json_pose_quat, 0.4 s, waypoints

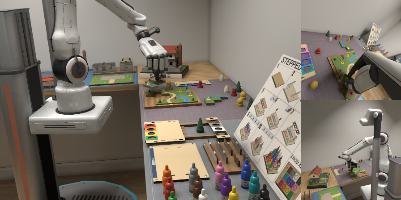R 415 220 82, 1 3 -100, 65 -76 -1, 2, tips 21 49 177, 23 81 178, 9 63 92, -14 60 82, -31 58 75. Base. Camera 542 -1332 464, -11 95 -30, 99 10 -5
{"arm": {"position": [0.415, 0.220, 0.082], "rotation": [0.011, -0.938, -0.347, -0.011], "gripper": 0.002, "thumb": [0.021, 0.049, 0.177], "index": [0.023, 0.081, 0.178], "middle": [0.009, 0.063, 0.092], "ring": [-0.014, 0.060, 0.082], "little": [-0.031, 0.058, 0.075]}, "base": [0.000, 0.000, 0.000]}

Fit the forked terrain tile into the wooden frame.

{"arm": {"position": [0.439, 0.150, 0.076], "rotation": [0.002, -0.994, -0.113, -0.011], "gripper": 0.000, "thumb": [0.022, 0.056, 0.175], "index": [0.024, 0.075, 0.176], "ring": [-0.014, 0.059, 0.082], "little": [-0.030, 0.058, 0.075]}}
